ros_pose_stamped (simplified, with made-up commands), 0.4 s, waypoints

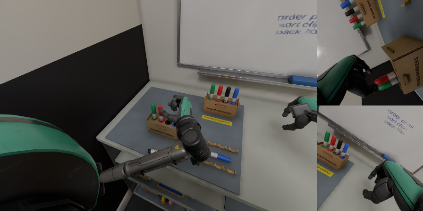R 603 -77 141, 27 20 -94, 93 19 31, 18, tips 15 24 124, 15 70 125, 6 44 74, -10 41 66, -21 39 59. L 450 280 149, 13 96 -23, -99 13 -2, 18, tips 15 -24 125, 15 -70 126, 6 -43 74, -10 -40 66, -21 -39 60. Base. Head 36 34. Camera 130 52 495, 59 49 -65, 59 -81 -8
right_pose: {position: {x: 0.6029, y: -0.0767, z: 0.1412}, orientation: {x: 0.614, y: 0.771, z: 0.163, w: 0.045}}
right_gripper: {position: 0.0184}
right_thumb: {thumb_x: 0.0150, thumb_y: 0.0235, thumb_z: 0.1242}
right_index: {index_x: 0.0150, index_y: 0.0701, index_z: 0.1255}
right_middle: {middle_x: 0.0064, middle_y: 0.0437, middle_z: 0.0743}
right_ring: {ring_x: -0.0096, ring_y: 0.0405, ring_z: 0.0658}
right_little: {little_x: -0.0210, little_y: 0.0390, little_z: 0.0595}
left_pose: {position: {x: 0.4496, y: 0.2795, z: 0.1491}, orientation: {x: -0.524, y: 0.585, z: 0.401, w: 0.471}}
left_gripper: {position: 0.0181}
left_thumb: {thumb_x: 0.0151, thumb_y: -0.0237, thumb_z: 0.1248}
left_index: {index_x: 0.0154, index_y: -0.0702, index_z: 0.1256}
left_middle: {middle_x: 0.0065, middle_y: -0.0434, middle_z: 0.0741}
left_ring: {ring_x: -0.0098, ring_y: -0.0403, ring_z: 0.0660}
left_little: {little_x: -0.0211, little_y: -0.0387, little_z: 0.0600}
base: {forward: 0.0000, left: 0.0000, turn_left: 0.000}
head: {pan: 0.633, tilt: 0.596}

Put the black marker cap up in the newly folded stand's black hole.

right_pose: {position: {x: 0.6031, y: -0.0764, z: 0.1414}, orientation: {x: 0.614, y: 0.771, z: 0.163, w: 0.045}}
right_gripper: {position: 0.0183}
right_thumb: {thumb_x: 0.0147, thumb_y: 0.0227, thumb_z: 0.1242}
right_index: {index_x: 0.0145, index_y: 0.0705, index_z: 0.1252}
right_middle: {middle_x: 0.0063, middle_y: 0.0438, middle_z: 0.0746}
right_ring: {ring_x: -0.0097, ring_y: 0.0404, ring_z: 0.0649}
right_little: {little_x: -0.0208, little_y: 0.0389, little_z: 0.0595}
left_pose: {position: {x: 0.4662, y: 0.2784, z: 0.1795}, orientation: {x: -0.598, y: 0.703, z: 0.198, w: 0.331}}
left_gripper: {position: 0.0179}
left_thumb: {thumb_x: 0.0151, thumb_y: -0.0230, thumb_z: 0.1248}
left_index: {index_x: 0.0154, index_y: -0.0701, index_z: 0.1256}
left_middle: {middle_x: 0.0065, middle_y: -0.0435, middle_z: 0.0743}
left_ring: {ring_x: -0.0099, ring_y: -0.0403, ring_z: 0.0653}
left_little: {little_x: -0.0208, little_y: -0.0386, little_z: 0.0600}
